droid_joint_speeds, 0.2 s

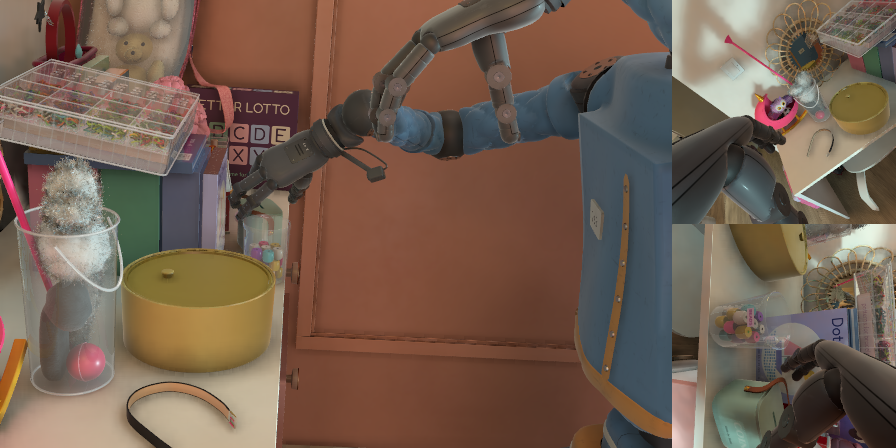R joints 68 45 -55 113 26 -82 5, 636 -263 93, 35 -53 -77, 81 58 -3, 89, tips 17 -6 124, 28 100 125, 6 100 124, -13 40 67. L joints 133 66 -74 121 93 -100 55, 460 296 356, 0 0 -100, -100 0 0, 96, tips 17 13 122, 29 -106 123, 6 -107 125, -18 -107 121. Torso joints 215. Camera 601 1053 515, -6 -94 -33, -100 4 7

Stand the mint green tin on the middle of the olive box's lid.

[-0.16, 0.07, -0.02, -0.11, -0.11, 0.26, 0.00, 0.07, 0.000, 0.000, 0.000, 0.000, 0.000, 0.000, 0.000, 0.000, 0.000, 0.000, 0.000, 0.000, 0.00, 0.00, 0.00, 0.00, 0.00, 0.00, 0.00, 0.00, 0.000, 0.000, 0.000, 0.000, 0.000, 0.000, 0.000, 0.000, 0.000, 0.000, 0.000, 0.000, 0.000]
